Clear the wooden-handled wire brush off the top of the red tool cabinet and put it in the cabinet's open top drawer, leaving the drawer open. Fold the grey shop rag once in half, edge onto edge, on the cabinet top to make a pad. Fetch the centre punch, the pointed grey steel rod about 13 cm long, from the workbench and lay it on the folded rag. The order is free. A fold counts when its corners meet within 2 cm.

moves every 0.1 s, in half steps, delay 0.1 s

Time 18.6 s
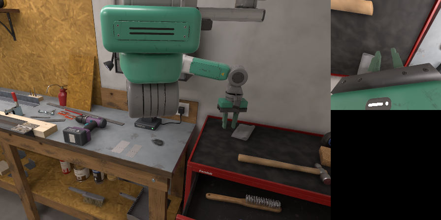C524 R571610446501600501400501491030e486539458

R498498496
hold
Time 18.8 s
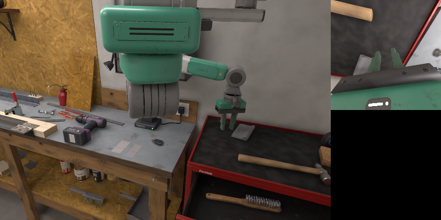C524 R569609443500600500401500486030e484538458

R500498500500500500500
B498501501
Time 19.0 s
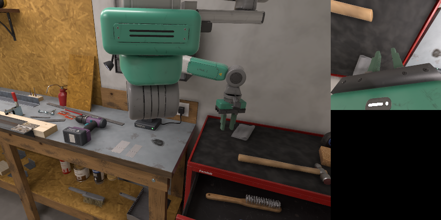C524 R569609443500600500401500485030e484538458

R500500500 B495502504
B490504509
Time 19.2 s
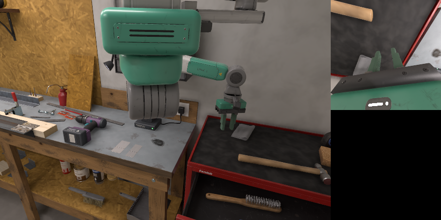C524 R569609443500600500401500485030e484538458

B484507515
B478511521
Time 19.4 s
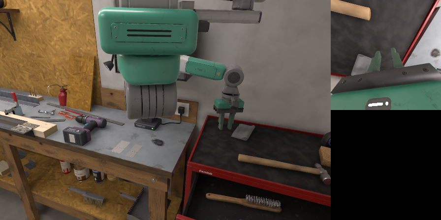C524 R566609444500600500401500484030e481538458

B473514526
B468516530
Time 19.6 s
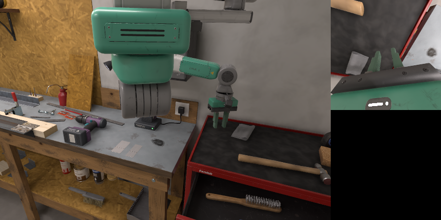C524 R560609448500600500402500481030e475538460

B463519534
B459523538
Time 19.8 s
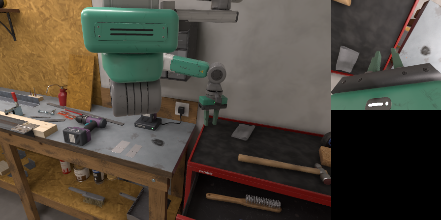C524 R550609454500600500403500477030e464538462

B455527543
B451531547
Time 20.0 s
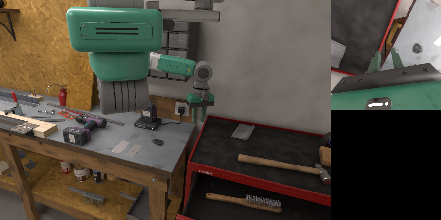C524 R537609460500600500404500472030e451538464

B449535549
B447539552
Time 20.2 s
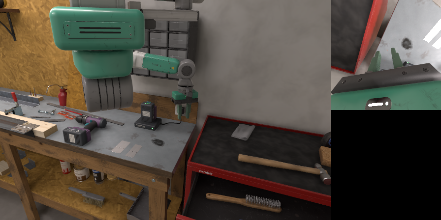C524 R520609469500600500406500466030e434538466

B445543554
B444547557
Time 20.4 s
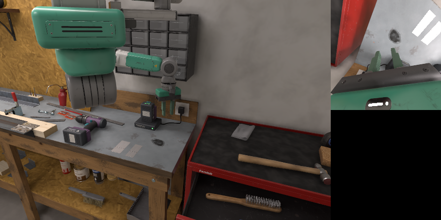C524 R501609478500600500409500459030e415538469

B444551558
B447554559
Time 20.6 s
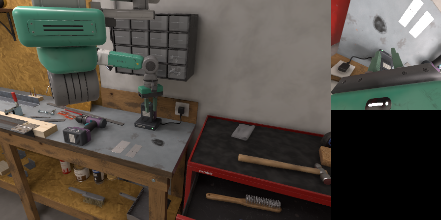C524 R479609487500600500412500452030e395538471

B449557559
B450559559
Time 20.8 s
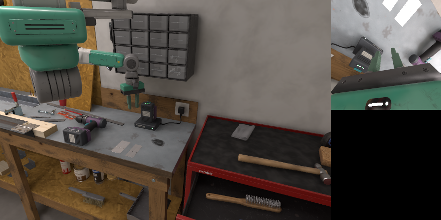C524 R456609496500600500417500445030e373538473

B453559558
B457561557
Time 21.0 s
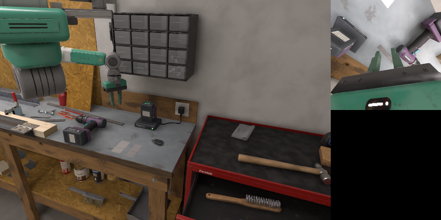C524 R426609506500600500423500436030e342538475

B461561557
B465560554
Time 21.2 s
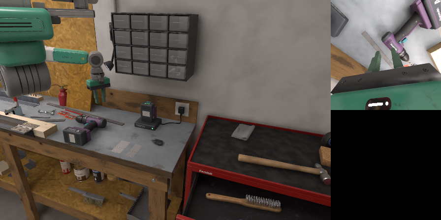C524 R409609511500600500427500431030e332538475

B469558551
B473556549
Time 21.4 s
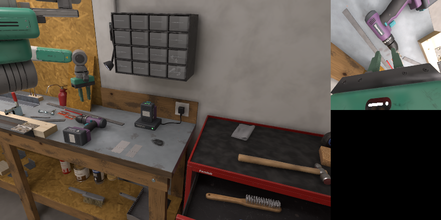C524 R387609517500600500433500426030e313538475

B477551545
B481548543
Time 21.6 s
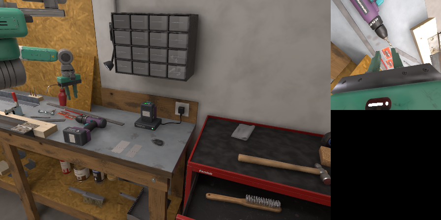C524 R367609523500600500438500421030e296538475

B484544538
B487539534
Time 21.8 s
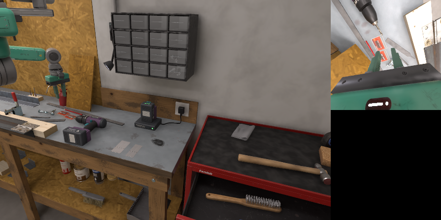C524 R350609526500600500443500418030e282538475

B490533529
B493528524
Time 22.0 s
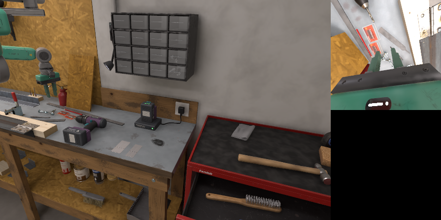C524 R337609529500600500448500415030e271538474

B494522519
B496517514
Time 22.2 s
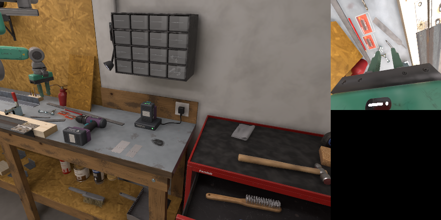C524 R325609532500600500451500413030e261538473

B498510509
hold
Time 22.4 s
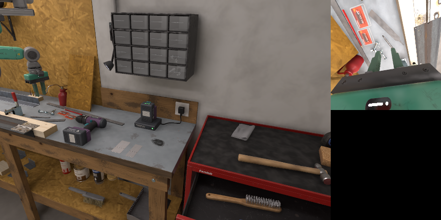C524 R321609532500600500453500412030e259538473

hold
hold
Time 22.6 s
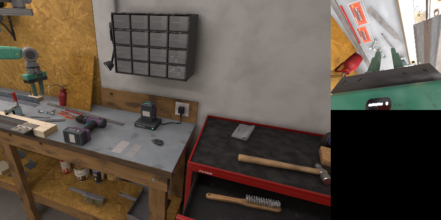C524 R319609532500600500453500412030e258538473

hold
hold
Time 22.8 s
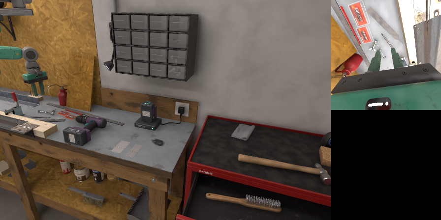C524 R320609532500600500453500412030e258538473

R492540500500484500500
R482580503500468500500
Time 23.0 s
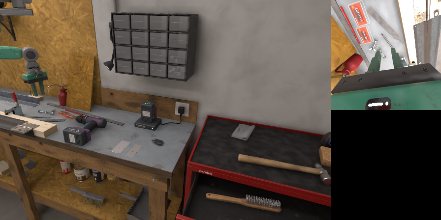C524 R320609532500600500454500411030e258538473

R476608503500458500500
R476606503500458500500e498556494
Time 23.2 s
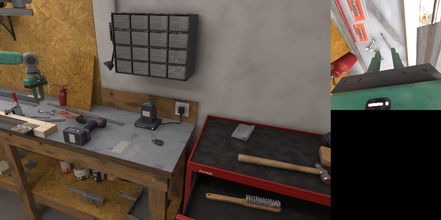C524 R318619533500600500466499406030e258543473

R476606503502458500500e500558492
R478600503502462500500e502552494
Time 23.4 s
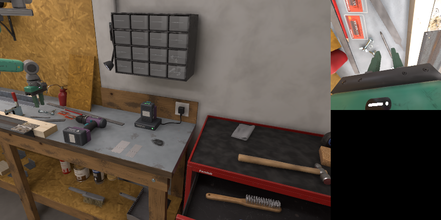C524 R315629533500600499479499402030e258549473

R486566501502474500500e502538494
hold
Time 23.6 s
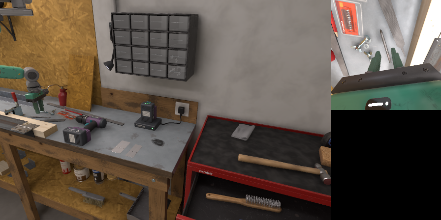C524 R313639533500600500492500400030e258554472

hold
hold
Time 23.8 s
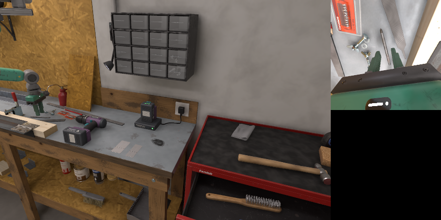C524 R313640533500600500494500400030e258556472

R500500500
hold
R500506500500502500496
R500518502
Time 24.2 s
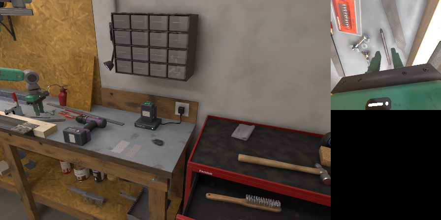C524 R313640533500600500494500400030e258556471

R498528502500504500493
R498532500
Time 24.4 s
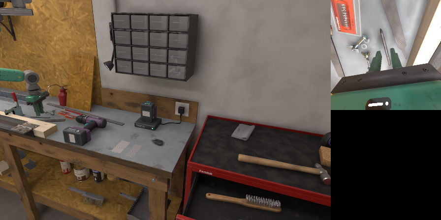C524 R313642534500600500494500400026e258557472

R498524498500504500500
R500514498
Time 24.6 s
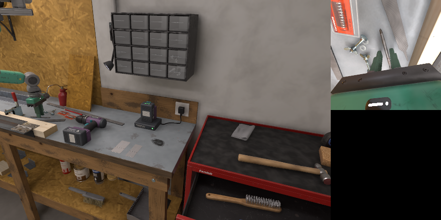C524 R313645534500600500492500400021e258559472

hold
hold
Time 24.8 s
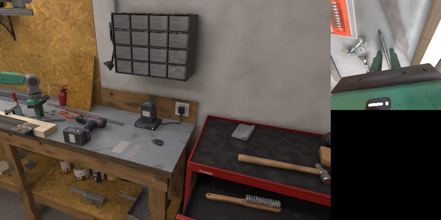C524 R313647533500600500491500400021e259560472

R500498502500500500478
hold
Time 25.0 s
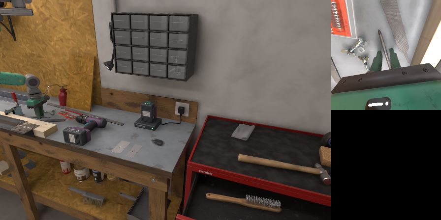C524 R313647533500600500491500400021e259560472

hold
hold
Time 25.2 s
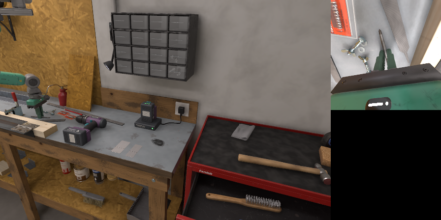C524 R313647534500600500491500400008e259560472

hold
hold
R502458498
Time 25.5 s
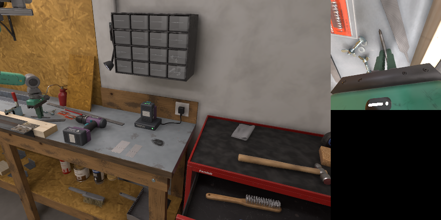C524 R313647534500600500491500400008e259560472

R506416498500502500500e490452497
R512394495500512500500e490436499
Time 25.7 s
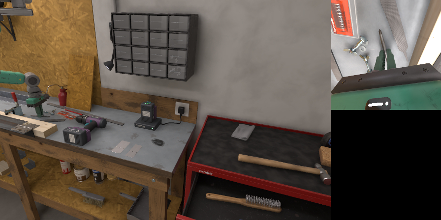C524 R313642533500600501491501400008e258559472

R522400493498524500500e494438502
R527408490498534500500
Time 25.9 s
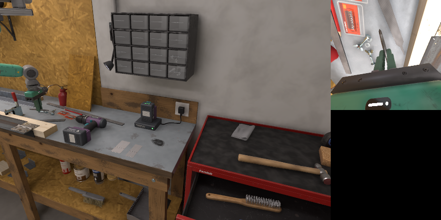C524 R314632533500600501486501401008e257553471

R529408490498538500500
R533410488500540500500
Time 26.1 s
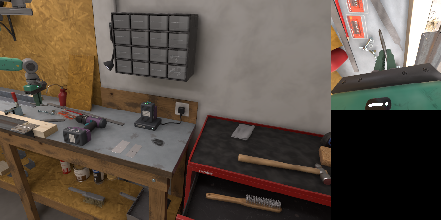C524 R317622532500600500475500403008e257547472

R531418490500538500500e504452506
R522446493500526500500e506466508
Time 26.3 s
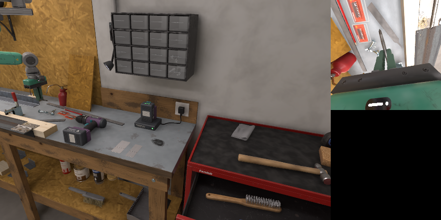C524 R320614531500600501462500408008e257543472

R508478498e502484502
hold
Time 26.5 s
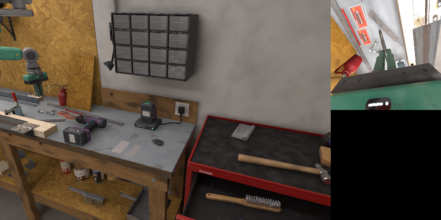C524 R322609530500600500454500411008e258538473

hold
hold
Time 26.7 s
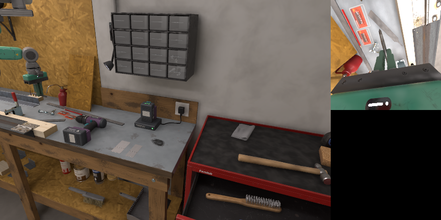C524 R322609530500600500455500411008e258538473

B500498499
B501494494
B503488488
